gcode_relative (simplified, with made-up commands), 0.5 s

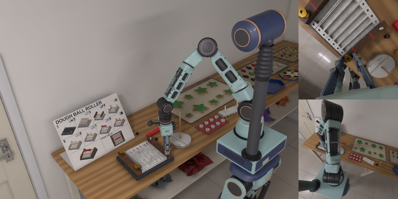R 343 283 84, 0 0 -100, 85 -53 0, 37. Base. Camera -659 1147 1210, 68 -52 -52, -64 -77 -6

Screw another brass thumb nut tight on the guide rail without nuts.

G91 G1 X0.0 Y0.0 Z0.0 A0.0 B-0.1 C-0.2 S14.0
